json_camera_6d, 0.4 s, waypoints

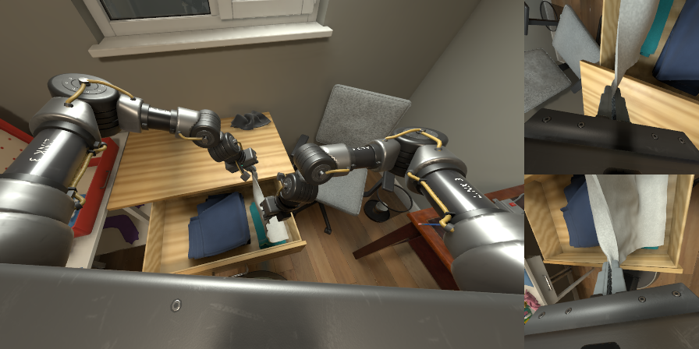R 19 148 616, -38 53 76, 87 -7 48, 4. L -40 -22 714, 37 29 88, -90 34 27, 3. Base. Head 3 54. Camera 890, 0 -58 -81
{"right": {"position": [0.019, 0.148, 0.616], "rotation": [-0.307, -0.844, 0.441, 0.875, -0.067, 0.480], "gripper": 0.004}, "left": {"position": [-0.040, -0.022, 0.714], "rotation": [0.227, 0.894, -0.386, -0.900, 0.344, 0.268], "gripper": 0.003}, "base": [0.000, 0.000, 0.000], "head": [0.052, 0.948]}

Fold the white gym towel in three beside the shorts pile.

{"right": {"position": [0.005, 0.168, 0.643], "rotation": [-0.267, -0.846, 0.462, 0.900, -0.048, 0.433], "gripper": 0.002}, "left": {"position": [-0.052, -0.001, 0.743], "rotation": [0.226, 0.906, -0.358, -0.901, 0.334, 0.277], "gripper": 0.004}, "base": [0.000, 0.000, 0.000], "head": [0.049, 0.950]}
